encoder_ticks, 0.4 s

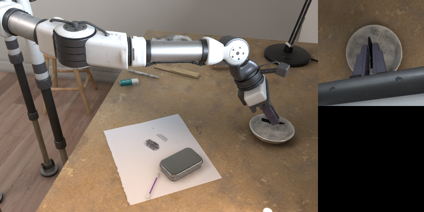R joints -11 86 -92 47 -107 54 26, 907 469 53, 47 35 -81, 61 -79 1, 8. Torso joints 607. Camera 1240 -197 592, -62 52 -59, 64 77 -1
1921,3027,1004,2584,829,2657,2348,8,607

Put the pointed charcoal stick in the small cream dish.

1918,3024,1005,2577,831,2655,2341,7,607
